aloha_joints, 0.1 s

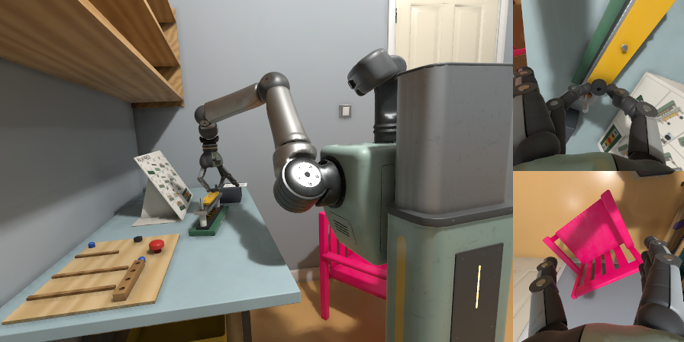R joints -18 141 18 97 -74 46 30, 485 -430 134, 0 0 -100, 0 100 0, 126, tips 0 -75 145, 23 74 147, 0 74 147, -23 74 147. L joints 143 -8 131 90 60 52 111, 543 399 121, 0 0 -100, -12 99 0, 20, tips 0 20 144, 23 -94 136, 0 -17 145, -23 -95 136. Torso joints 446. Base. Camera -491 492 338, 95 -26 -15, -27 -96 -6
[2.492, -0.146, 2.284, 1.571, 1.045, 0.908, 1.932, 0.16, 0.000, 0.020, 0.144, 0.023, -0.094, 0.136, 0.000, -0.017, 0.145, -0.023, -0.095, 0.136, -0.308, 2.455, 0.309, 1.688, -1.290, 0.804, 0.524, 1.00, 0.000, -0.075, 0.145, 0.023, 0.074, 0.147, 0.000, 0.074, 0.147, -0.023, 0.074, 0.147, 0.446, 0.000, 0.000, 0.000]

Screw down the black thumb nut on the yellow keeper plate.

[2.443, -0.178, 2.199, 1.553, 1.164, 0.862, 1.517, 0.04, 0.000, 0.008, 0.140, 0.023, -0.089, 0.140, 0.000, -0.001, 0.139, -0.023, -0.089, 0.140, -0.308, 2.455, 0.309, 1.688, -1.290, 0.803, 0.524, 1.00, 0.000, -0.075, 0.145, 0.023, 0.074, 0.147, 0.000, 0.074, 0.147, -0.023, 0.074, 0.147, 0.446, 0.000, 0.000, 0.000]
